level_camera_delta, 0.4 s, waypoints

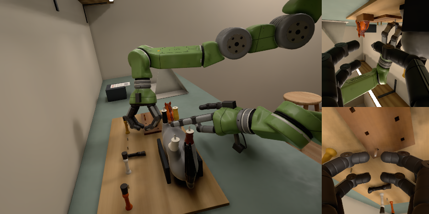R -98 329 594, -8 95 -30, 97 0 -26, 15, tips 19 -15 131, 18 16 131, -18 15 131, -18 -15 131. L 80 260 516, -62 23 75, -77 0 -63, 21, tips 18 4 145, 18 -33 147, -18 -33 146, -18 102 130. Base. Camera 359, -5 38 92, 99 12 0

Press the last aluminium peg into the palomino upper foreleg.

R500502500500500500500t500500500i500500500m500500500r500500500 L501501500500500500501t500500500i500500500m500500500r500502498 B500500500
